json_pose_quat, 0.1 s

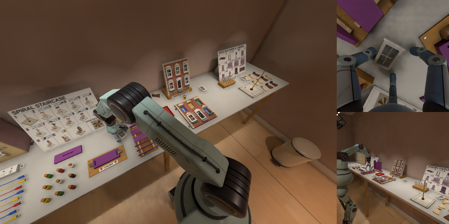R 537 292 25, 0 0 -100, -31 95 1, 85, tips 0 -51 147, 44 25 147, -44 26 146. Base. Camera 35 173 745, 55 -31 -78, -49 -87 0
{"arm": {"position": [0.537, 0.292, 0.025], "rotation": [0.001, 0.156, -0.988, -0.003], "gripper": 0.085, "thumb": [0.000, -0.051, 0.147], "index": [0.044, 0.025, 0.147], "middle": [-0.044, 0.026, 0.146]}, "base": [0.000, 0.000, 0.000]}

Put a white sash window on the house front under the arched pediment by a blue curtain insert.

{"arm": {"position": [0.537, 0.292, 0.019], "rotation": [0.000, 0.156, -0.988, -0.003], "gripper": 0.086, "thumb": [0.000, -0.051, 0.146], "index": [0.045, 0.025, 0.147], "middle": [-0.045, 0.026, 0.146]}}
